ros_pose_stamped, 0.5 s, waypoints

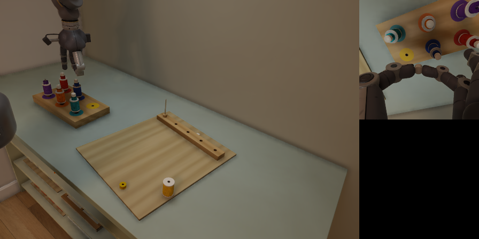R 614 290 175, 0 0 -100, 48 88 0, 10, tips 0 -19 157, 30 94 176, 0 14 159, -30 94 176. Base. Camera -55 -521 606, 76 37 -53, 49 -87 8
pose: {position: {x: 0.6139, y: 0.2898, z: 0.1747}, orientation: {x: 0.246, y: 0.969, z: 0.000, w: 0.002}}
gripper: {position: 0.0100}
thumb: {thumb_x: 0.0000, thumb_y: -0.0190, thumb_z: 0.1569}
index: {index_x: 0.0303, index_y: 0.0940, index_z: 0.1759}
middle: {middle_x: 0.0000, middle_y: 0.0143, middle_z: 0.1590}
ring: {ring_x: -0.0303, ring_y: 0.0943, ring_z: 0.1761}
base: {forward: 0.0000, left: 0.0000, turn_left: 0.000}

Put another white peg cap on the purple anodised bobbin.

pose: {position: {x: 0.5744, y: 0.4250, z: 0.1647}, orientation: {x: 0.243, y: 0.970, z: 0.003, w: 0.000}}
gripper: {position: 0.0000}
thumb: {thumb_x: 0.0000, thumb_y: -0.0107, thumb_z: 0.1527}
index: {index_x: 0.0303, index_y: 0.0941, index_z: 0.1758}
middle: {middle_x: 0.0000, middle_y: 0.0012, middle_z: 0.1523}
ring: {ring_x: -0.0303, ring_y: 0.0942, ring_z: 0.1762}
base: {forward: -0.0001, left: 0.0000, turn_left: 0.000}
